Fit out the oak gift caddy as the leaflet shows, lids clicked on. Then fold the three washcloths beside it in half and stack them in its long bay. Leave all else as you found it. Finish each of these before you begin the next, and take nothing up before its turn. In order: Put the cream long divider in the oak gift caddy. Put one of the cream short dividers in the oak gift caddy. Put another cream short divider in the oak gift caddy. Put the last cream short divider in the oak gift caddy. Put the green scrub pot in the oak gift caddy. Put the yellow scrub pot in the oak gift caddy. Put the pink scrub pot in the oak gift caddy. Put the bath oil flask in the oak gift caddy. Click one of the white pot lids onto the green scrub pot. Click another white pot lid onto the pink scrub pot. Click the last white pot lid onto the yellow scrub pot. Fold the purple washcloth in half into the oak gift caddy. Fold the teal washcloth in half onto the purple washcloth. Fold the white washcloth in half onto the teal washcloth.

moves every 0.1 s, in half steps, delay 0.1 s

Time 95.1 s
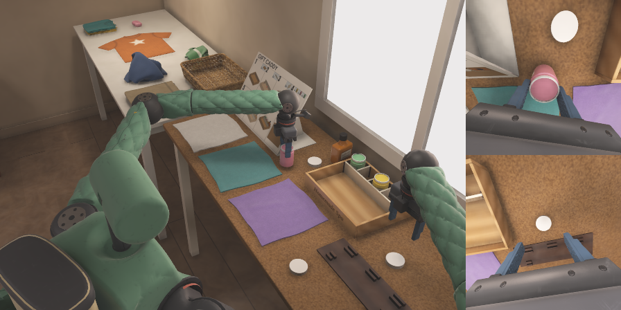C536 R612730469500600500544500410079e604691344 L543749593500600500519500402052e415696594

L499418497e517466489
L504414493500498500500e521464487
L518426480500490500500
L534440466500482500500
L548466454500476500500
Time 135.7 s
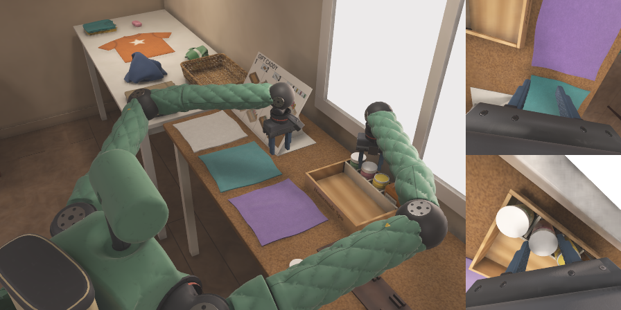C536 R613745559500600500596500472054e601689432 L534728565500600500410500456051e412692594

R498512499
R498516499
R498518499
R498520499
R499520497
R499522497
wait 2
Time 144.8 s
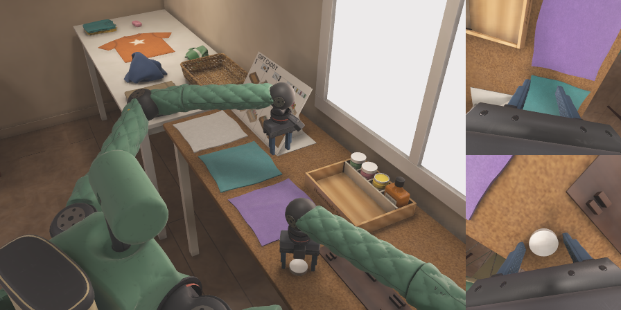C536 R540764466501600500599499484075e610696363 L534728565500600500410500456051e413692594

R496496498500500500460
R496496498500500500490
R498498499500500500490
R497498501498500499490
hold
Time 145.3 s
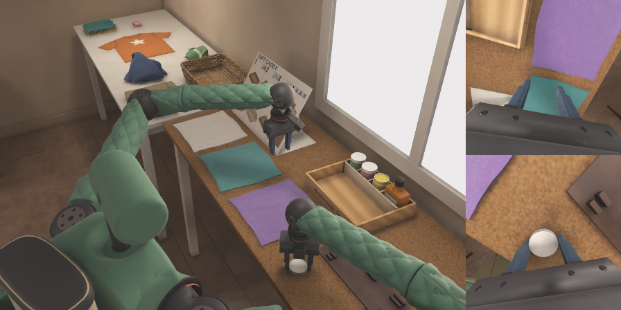C536 R540764466500600500599500485054e610696363 L534728565500600500410500456051e413692594

hold
hold
hold
R498480499
R498460499
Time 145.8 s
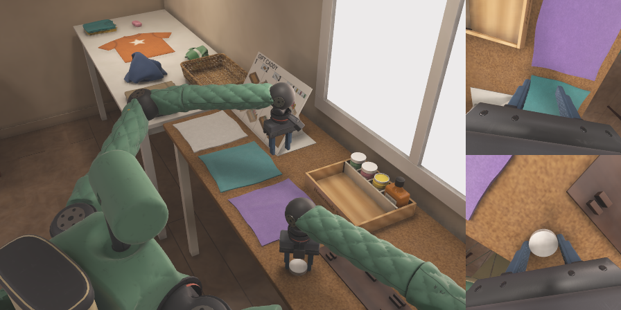C536 R540764466501600499599499485053e610696363 L534728565500600500410500456051e413692594

R499438502
R502428508e496474503
R520428527e497468510
R536440550
R551458565
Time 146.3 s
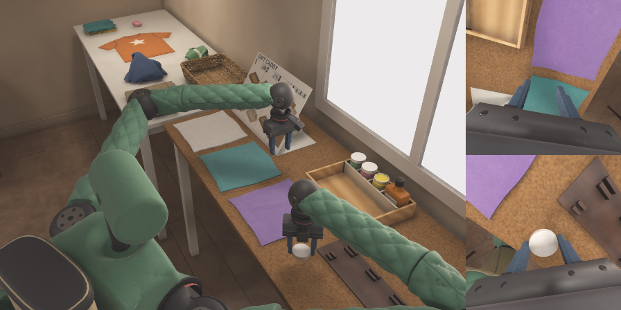C536 R543748470501600500599499485053e609690363 L534728565500600500410500456051e413692594

R554472571
R560478574e503492548
R558480573e503490548
R558480573e503494552
R557480575e503496557
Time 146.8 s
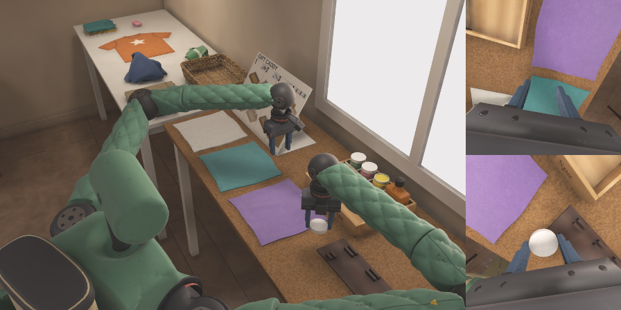C536 R558742488500600499599500485053e609686372 L534728565500600500410500456051e413692594

R557480575e502494554
R558480573e500496557
R558480573e499496559
R557480575e499498564
R560480574e497498567
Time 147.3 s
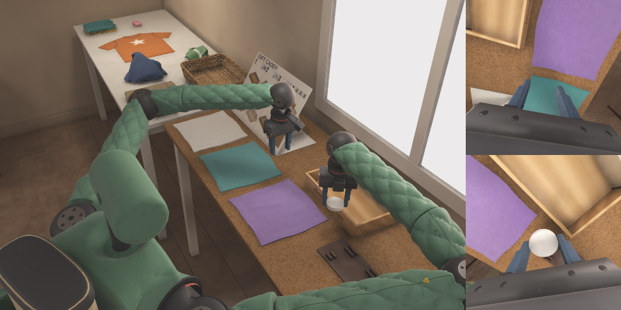C536 R574738507500600499599500485053e609684385 L534728565500600500410500456051e413692594

R559482571e497500564
R564482570e495502563
R567484564e495504559
R572488560e495508559
R575492555503502499500e495510559
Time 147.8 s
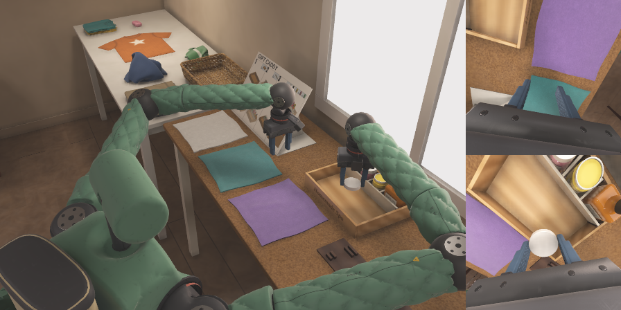C536 R591734525500600499599500485053e608683399 L534728565500600500410500456051e413692594

R579496551e494512556
R580496549e493512558
R581496547e491512561
R578498545e490514563
R562508537e491520557
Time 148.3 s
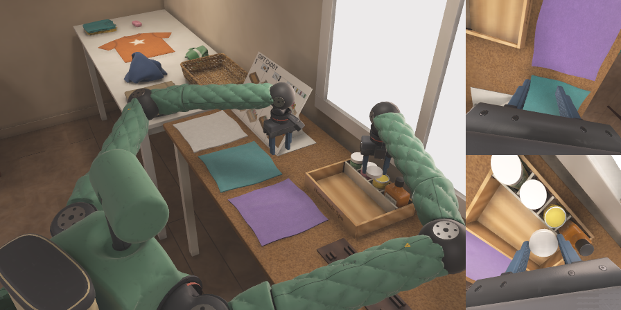C536 R612733539500600500599500484053e606683410 L534728565500600500410500456051e412692594

R541516525e495522547
R521520512e497520530
R505516503
hold
R496500500
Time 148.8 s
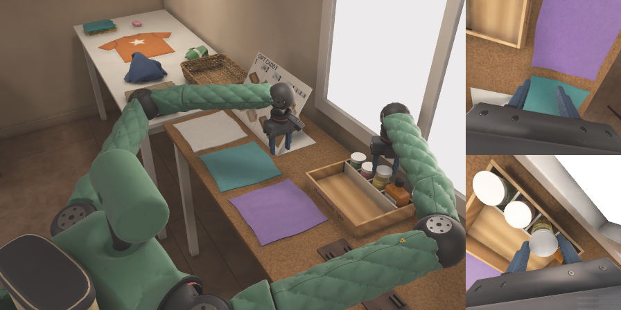C536 R620738543500600500599500484053e606686416 L534728565500600500410500456051e412692594

hold
hold
hold
R496500498
R496504500
R496506500
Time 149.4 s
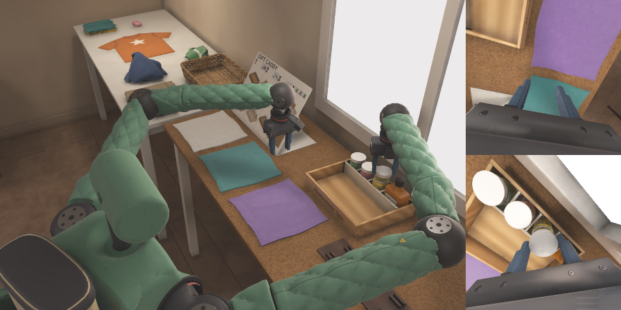C536 R620738543500600500599500484053e606686416 L534728565500600500410500456051e412692594

R495506502
R496508500500498500500
R496508500
R496508500
R496508500
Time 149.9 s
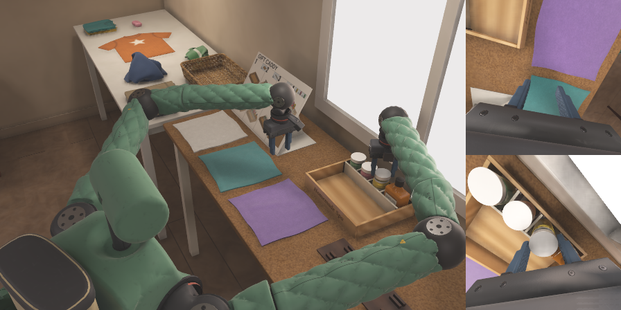C536 R620741543500600500599500485053e606688417 L534728565500600500410500456051e412692594

R498508499
R498506499
R498508499
R496508500
R496508498
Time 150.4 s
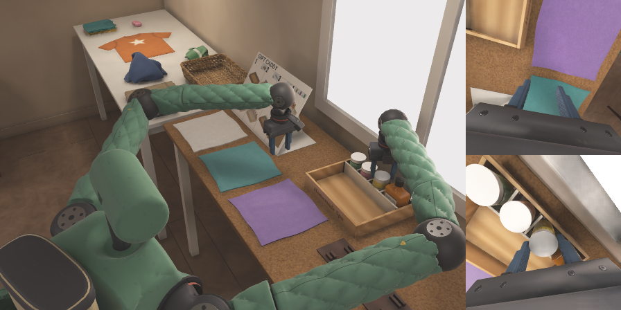C536 R620744544500600500599500485053e606689416 L534728565500600500410500456051e412692594

R498504499
R498504499
R496496498
hold
hold
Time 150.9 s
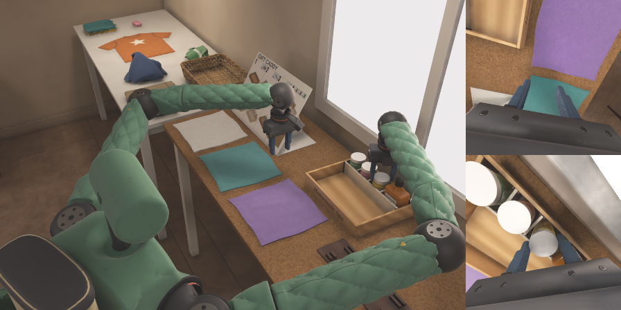C536 R620745543500600500599500485053e607690416 L534728565500600500410500456051e412692594

hold
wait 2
R497498501
R497500501
R497502501
R498504499
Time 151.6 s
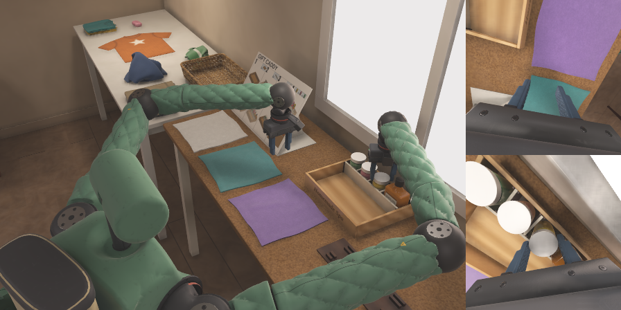C536 R620746543500600500599500485053e607690417 L534728565500600500410500456051e412692594

R498506499
R498508499
R498510499
R498512499
R498516499
R498518499
R498520499
R498522499
hold
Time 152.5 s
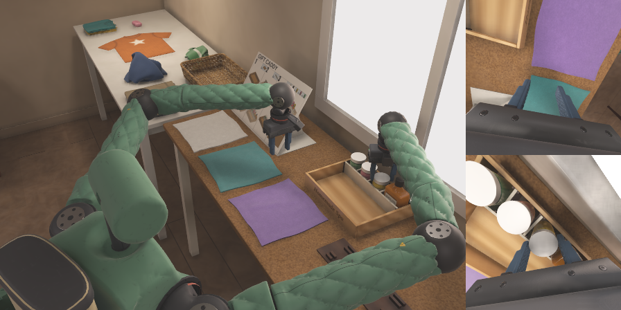C536 R620746543500600500599500485053e607691417 L534728565500600500410500456051e413692594

R496522500
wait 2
R496516498
R496508498
R496502498
R496498500
R496494500
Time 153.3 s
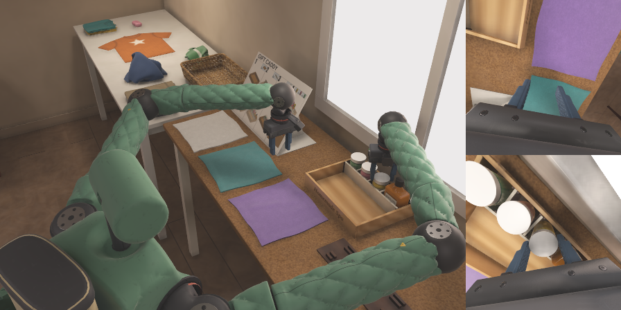C536 R620746543500600500599500485053e607691417 L534728566500600500410500456051e413692594

R496490500
R496490498
hold
hold
hold
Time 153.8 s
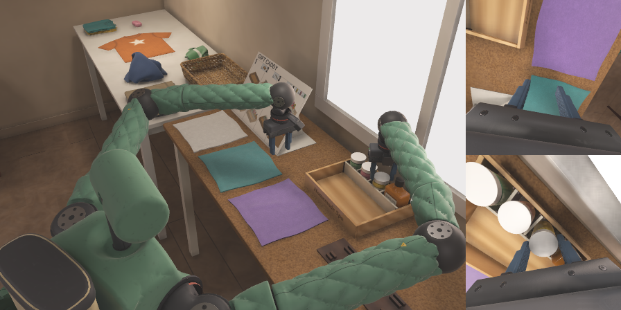C536 R620745543500600500599500485053e607691416 L534728565500600500410500456051e412692594

R496498500
R496500500
R496500498
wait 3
R497496501500500500510
hold
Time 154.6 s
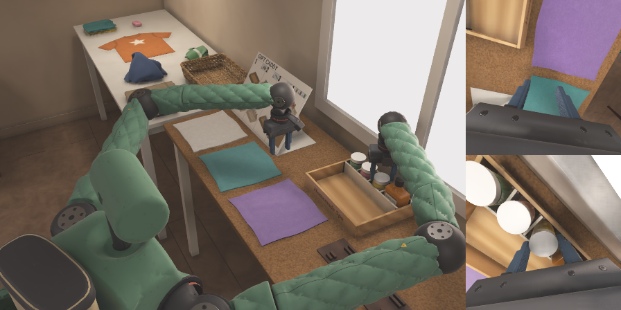C536 R620746543500600500599500485053e607691416 L534728565500600500410500456051e412692594

hold
R496496498
hold
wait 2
R497482501
R497462501e492488523
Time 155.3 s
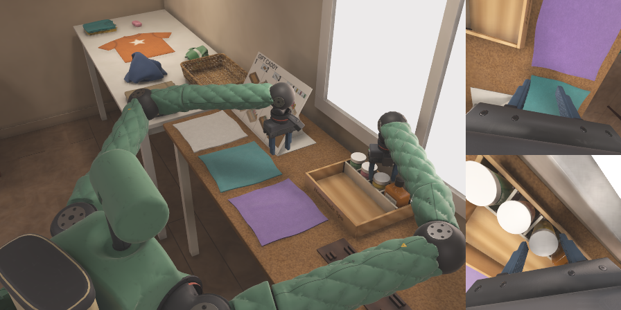C536 R620746543500600500599500485063e607691416 L534728565500600500410500456051e412692594

R497438501e489478524
R492426498498500499497e488476521
R468432487498492499500e492480510
R445448476500484500500e498488495
R425468466500480500500e502494483
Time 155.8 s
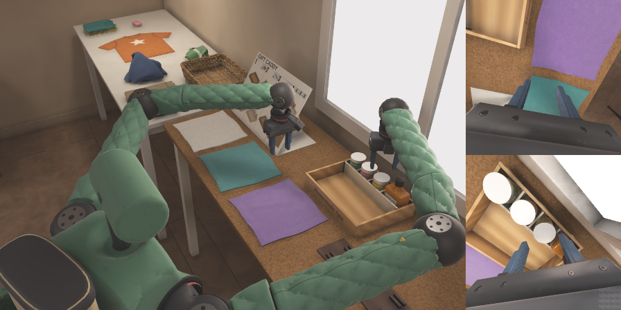C536 R618732543500600500599500486060e605684416 L534728565500600500410500456051e412692594

R418484462499478502497e503500481
R412494461499476502500e505504482
R412498461499476502500e504506484
R410498460500474500500e504504484
R409498459500474500496e503506490
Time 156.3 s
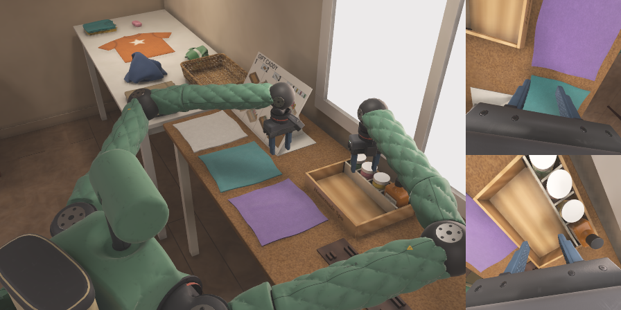C536 R598728533500600500600500506057e607682407 L534728565500600500410500456051e412692594

R410494460499476502500e503504490
R412494461499476502500e502504496
R412494461499476502500e501504498
R414496462499476502497e500502500
R419498465499478502500
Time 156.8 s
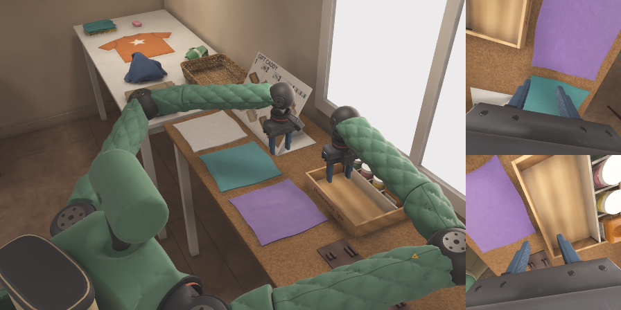C536 R575728523500600500596500528053e607681401 L534728565500600500410500456051e413692594

R432496470500482500500
R446496477500486500500
R463496484497490501500
R480498491497494501500
R490498497
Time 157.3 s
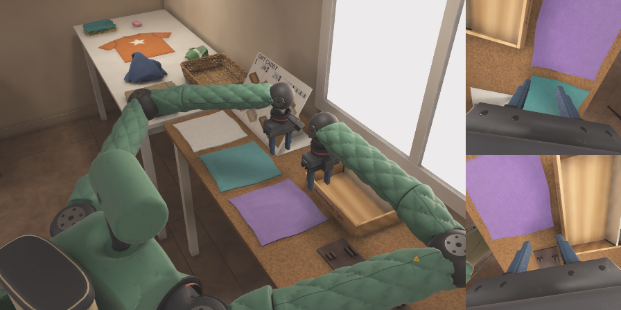C536 R560728516500600500591500542050e607681400 L534728565500600500410500456051e413692594

hold
hold
R489508496 L489508491
R478520490500500500497 L482520483500500500497
R465536485e504512505 L473536474
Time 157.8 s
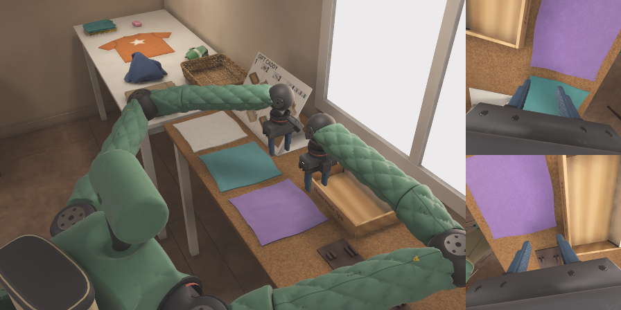C536 R557729515500600499590500543050e607681400 L533730564500600500410500456051e412692594

R458544481502500501500 L466544466
R448554478 L459554459
R446560477 L457560458500500500497
R447562480 L460562460e482534508
R453566481 L463566464e484536507
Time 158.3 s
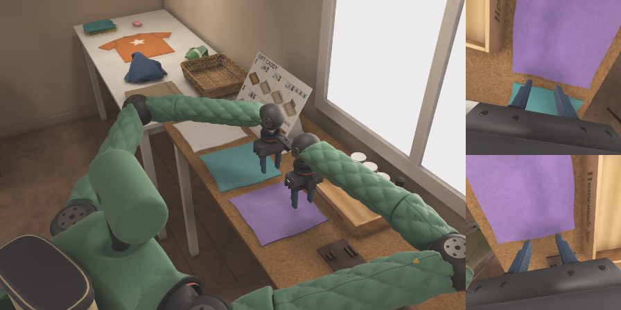C536 R546743510500600500590500543047e608685401 L525743555500600501410500456045e406699596

R465564485500500500497 L473564474e490536506
R480558491 L484558484e498534504
R491550495 L493550492
R496542498 L497540496
R498532499 L498532499
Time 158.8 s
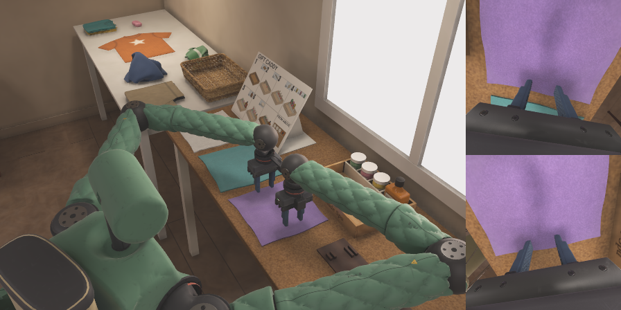C536 R540759508500600500590500543044e610692403 L520759550500600500410500456045e403706597

R498522499 L496524498
R498510499 L496510498
R498502499
Re500500504 L498498499
hold
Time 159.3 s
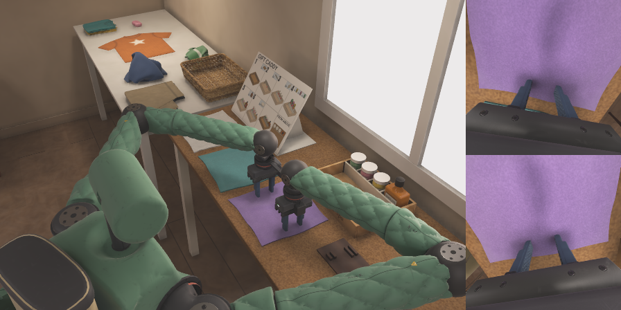C536 R540764508500600500590500544044e610695404 L520763550500600500410500456045e403709597

hold
hold
R498500499 L498498499
R498502499 L498502499
R498504499 L498504499
R498504499 L498504499
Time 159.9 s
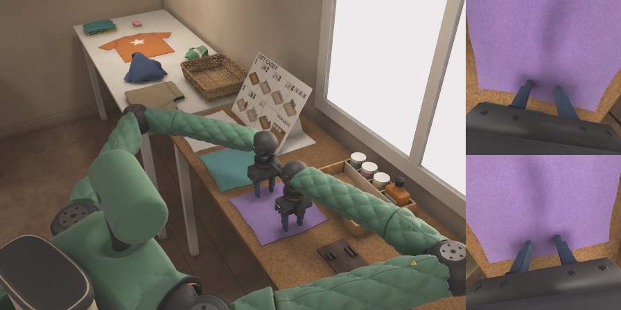C536 R540764508500600500590500543044e610694404 L520764550500600500410500456045e403709597

R498504499 L498504499
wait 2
R498504499500500500495 L498502499500502500494
hold
R498502499 L498504499
hold
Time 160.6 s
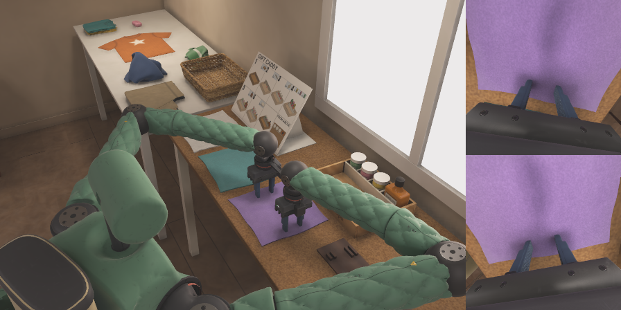C536 R540764508500600500590500544040e610694404 L520764550500600500410500456039e403710597

R498502499500500500493 L498502499500500500495
hold
R498502499500500500495 L498502499500500500494
hold
R496504498500500500494 L498504499500500500494
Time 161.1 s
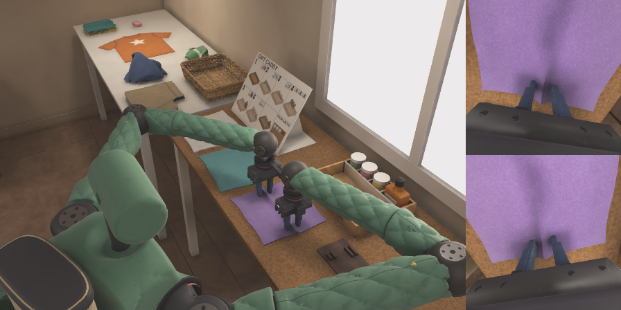C536 R540764508500600500590500544030e610695404 L520764550500600500410500456030e403710597

R496502498
R498502499500500500494 L498502499500500500494
hold
R498502499500500500494 L498502499500500500494
hold
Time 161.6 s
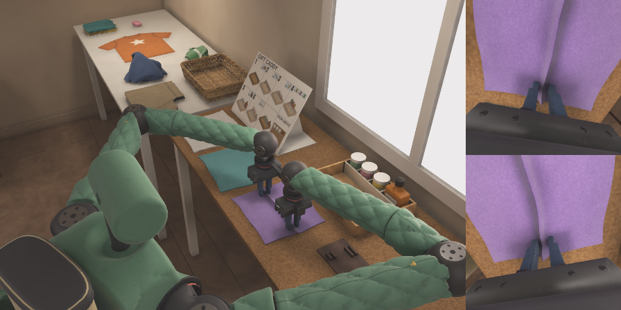C536 R540764508500600500590500544020e610695404 L520764550500600500410500456020e403710597

R498502499500500500495 L498504499500500500495
hold
R498504499500500500497 L498502499500500500497
hold
R498502499
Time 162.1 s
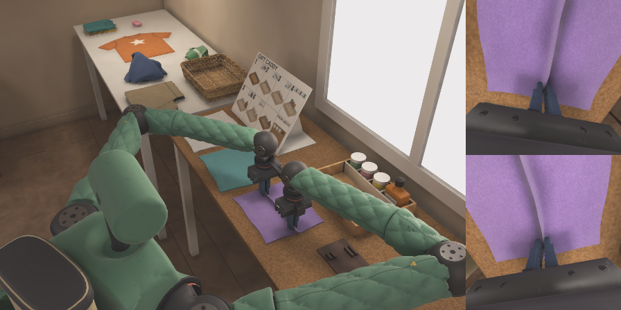C536 R540764508500600500590500544006e610695404 L520764550500600500410500456006e403710597

hold
hold
L498504499
hold
hold
L498502499
hold
hold
hold
L498504499
hold
hold
R498504499 L498502499
hold
hold
R498502499 L498504499
hold
hold
hold
hold
L498502499
R498504499
hold
R498502499 L498504499
hold
hold
hold
hold
L498502499
hold
hold
L498504499
R498504499
hold
R498502499
hold
hold
hold
L498502499
hold
R498504499
L498504499
R498502499
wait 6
L498502499
R498504499
L498504499
R498502499
hold
hold
R498494499 L498496499
R498486499 L498486499
R498474499 L498474499
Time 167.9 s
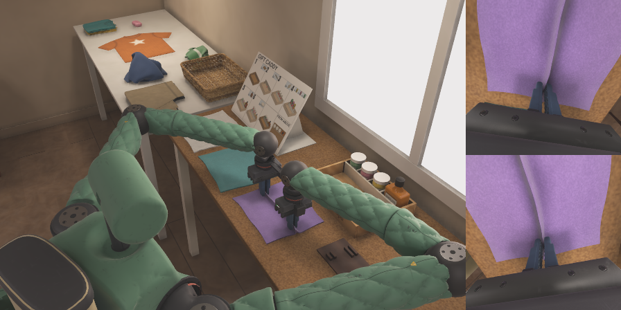C536 R540764508500600500590500544006e610695404 L520764550500600500410500456006e403710597

R499462497 L496462498
R497452496 L496452498
R496450498 L498450499
R498452499e496482503 L498452499
R498454499e496482503 L497454501
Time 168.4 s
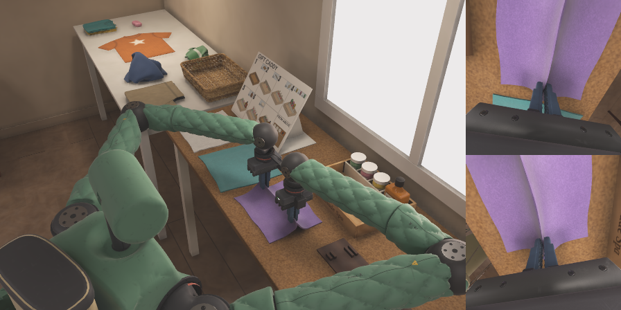C536 R540755508500600500590500544006e609691403 L520755550500600500410500456006e403706597

R498450499e495478502 L498450499
R498452499 L498452499e506480497
R498450499 L498450499e506480497
R498450499 L498450499e506480497
R498452499 L498452499
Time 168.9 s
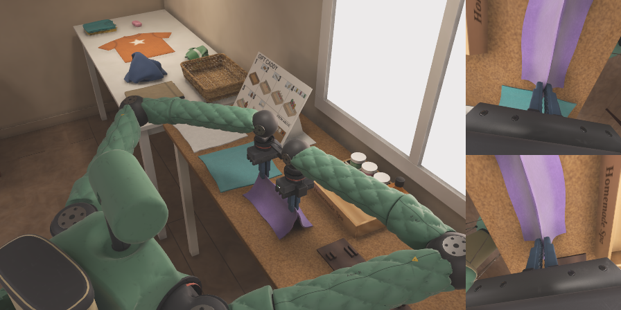C536 R540743508500600500590500544006e608684402 L520743550500600500410500456006e403699596

R498452499 L498452499
R498456499 L498456499
R499462497 L498462499
R499470497 L498472499
R498478499 L498478499
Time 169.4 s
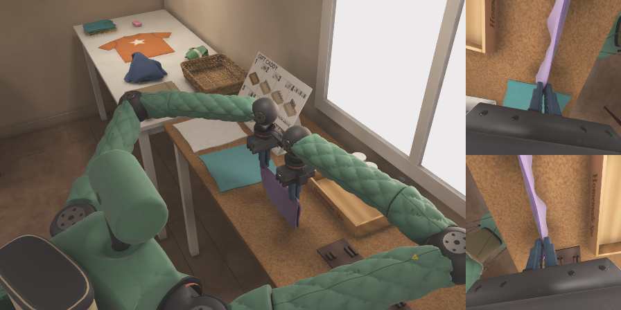C536 R540732508500600500590500544006e607680401 L520732550500600500410500456006e404695596

R498488499
L497494501
hold
hold
hold
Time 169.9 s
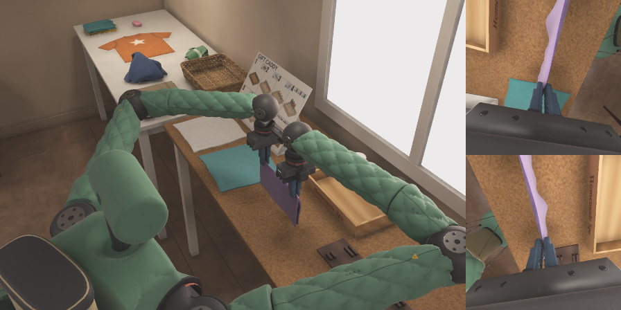C536 R540729508500600500590500544006e607679401 L520730550500600500410500456006e404693595

hold
hold
hold
hold
hold
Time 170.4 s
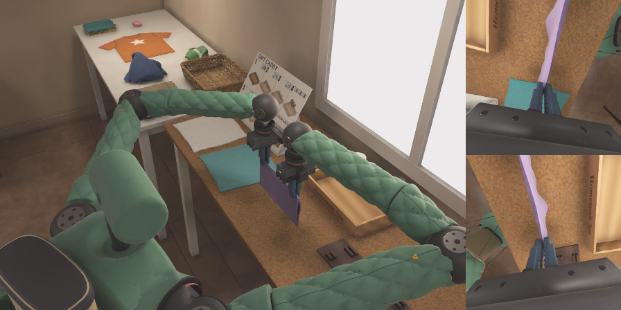C536 R540730508500600500590500544006e607679401 L520730550500600500410500456006e404693595

hold
hold
hold
hold
hold
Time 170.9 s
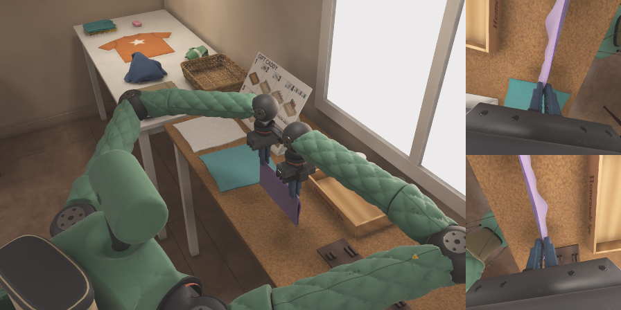C536 R540730508500600500590500544006e607679401 L520730550500600500410500456006e404693595

hold
hold
hold
hold
hold
hold
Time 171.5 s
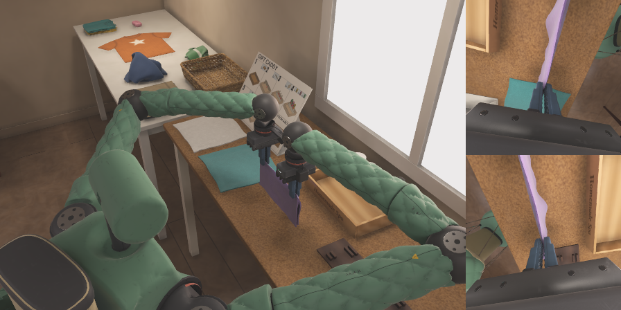C536 R540730508500600500590500544006e607679401 L520730550500600500410500456006e404693595

hold
hold
hold
hold
R505492498 L505492498
R514486499 L515484497
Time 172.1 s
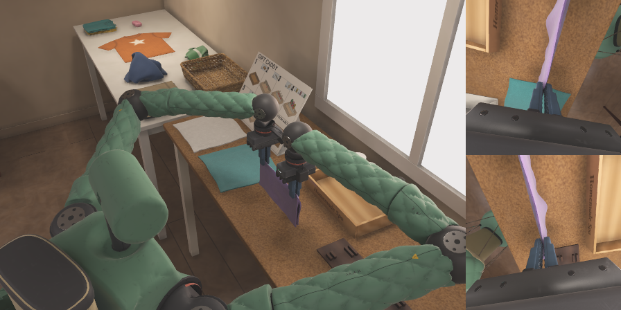C536 R540730508500600500590500544006e607679401 L520730550500600500410500456006e404693595

R526478498 L527476497498502499500
R534472496 L536472497e539490492
R540468497500502500500 L542470498e547488489
R542468498 L546468496e553484486
R546470500 L548470499500502500500
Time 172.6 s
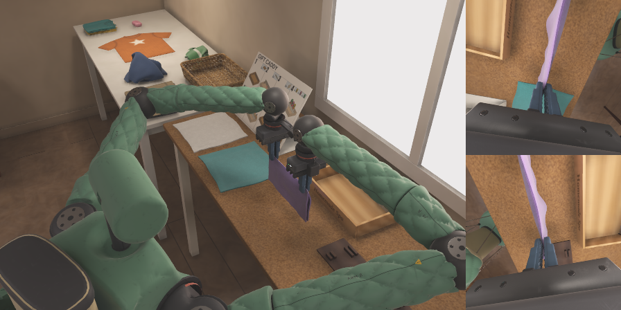C536 R549724507499600500590500543006e607679397 L529724550500600499410500457006e411690594

R547472501499502497500 L550472500
R551476503e500498491 L551476503501502498500
R552482506500502496500 L553480504502500496500
R552486508503500495500 L555486508503500495500
R552488508503500495500 L555490508503500495500
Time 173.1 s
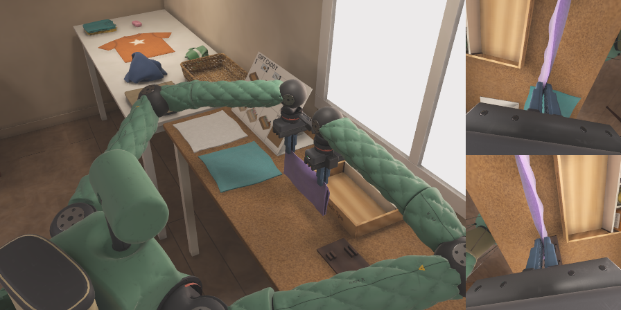C536 R562718508501600500591499542006e607678392 L543718550501600500409501458006e423687590

R554492509503502495500 L556494510504502493500
R554496509501502494500 L554494509504502493500
R553496511501500494500 L555496512e546502482
R553496511504500493500 L555496512501500494500
R553496511504502493500e502506501 L555496512502500492500
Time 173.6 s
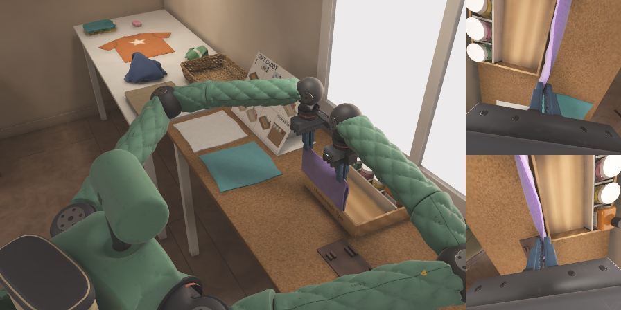C536 R577717511505600502591494541006e608680390 L558718553505600502409505459006e434686586

R553496511503502495500e502506505 L553498511504502493500
R553496511501500494500e502508508 L555496512503502495500
R553498511501500494500e502508508 L556496510503500495500
R553498511503502495500 L555498512504500493500
R552496513504502493500 L553498511504500493500
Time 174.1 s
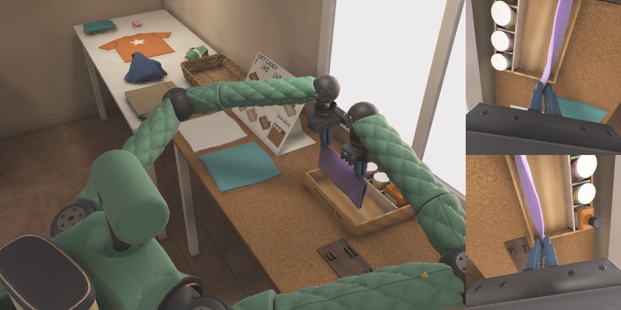C536 R592718514510599504591489541006e608680388 L574717556510599504409510460006e445686581

R551498512 L551500512
R543500512501500494500 L545500513503500495500
R537502511503500495500 L539502512504502493500
R532502513503500495500 L530502512
R530502512503500495500 L528504511501500494500e532510483
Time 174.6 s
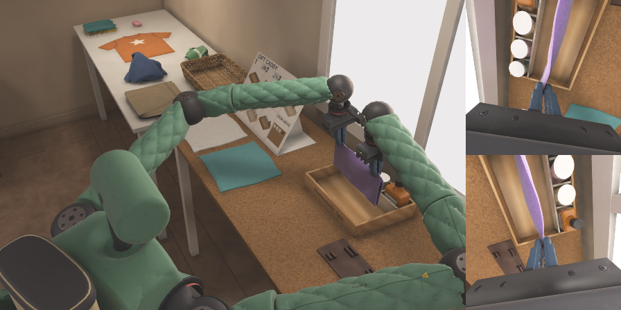C536 R605719517514599506591485540006e608682389 L586718560514599506409516461006e454687576

R527504513503500495500 L528506511501500494500
R527506513503500495500 L529506514503500495500
R527508513501500494500e501508519 L527508513503500495500
R524512511e501508519 L524512511
R518516510502500496500e502510517 L517518507502500496500
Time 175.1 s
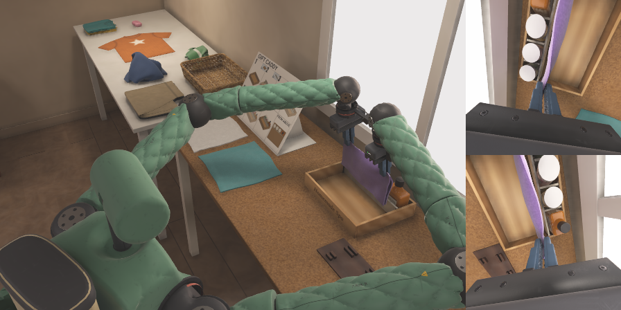C536 R613721520518598507590480539006e609683391 L594721563518598507410520461006e459688573

R511522506 L511520506
R505524503 L505524503
R502524501 L502524501
R501522503 L502526501
R501520503 L501522503
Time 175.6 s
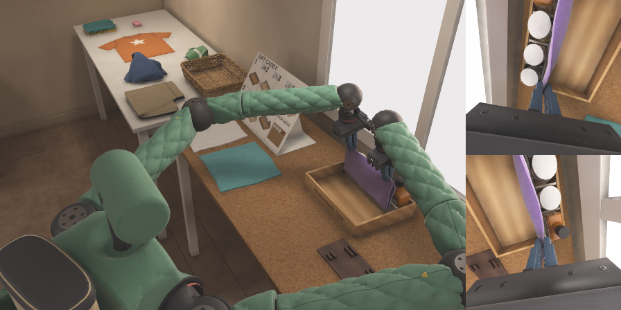C536 R616728522519598508590479539006e609685391 L597728564519598508410521461006e461691573

R500518500 L501518503
R500514500 L500512500
R500508500 L498508499
hold
hold
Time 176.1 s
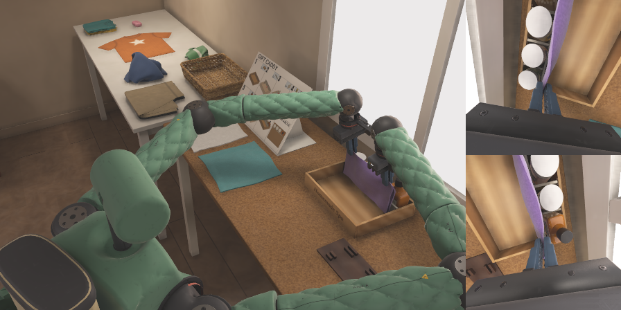C536 R617733522519598508590479539006e610688391 L598732565519598508410521461006e462694573

hold
hold
hold
hold
R496496500 L496496500
